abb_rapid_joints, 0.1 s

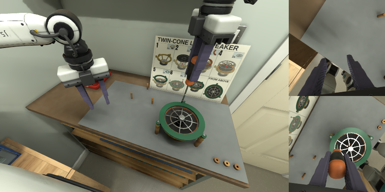R joints 128 11 -113 71 -51 90 123, 491 -51 267, 0 0 -100, -94 -34 0, 29. L joints 122 61 -112 120 -74 88 -83, 380 266 150, 0 0 -100, 66 -75 0, 49. Torso joints 384. Base. Head 15 45. Camera 149 21 476, 68 18 -71, 26 -97 0
T_ROB_R: MoveAbsJ [128.0,10.8,-112.8,71.5,-50.6,90.2,123.3], vmax, fine, tool0;
T_ROB_R: g_MoveTo 29.0;
T_ROB_L: MoveAbsJ [122.1,61.1,-111.7,119.9,-73.6,88.4,-83.2], vmax, fine, tool0;
T_ROB_L: g_MoveTo 48.9;
Set_torso [384.3];
Set_base [0.0,0.0,0.0];
Set_head [15.1,45.0];

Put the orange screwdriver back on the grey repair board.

T_ROB_R: MoveAbsJ [129.7,10.1,-111.2,74.3,-48.5,92.0,118.0], vmax, fine, tool0;
T_ROB_R: g_MoveTo 19.1;
T_ROB_L: MoveAbsJ [121.9,61.1,-111.9,119.9,-73.8,88.2,-83.2], vmax, fine, tool0;
Set_torso [385.7];
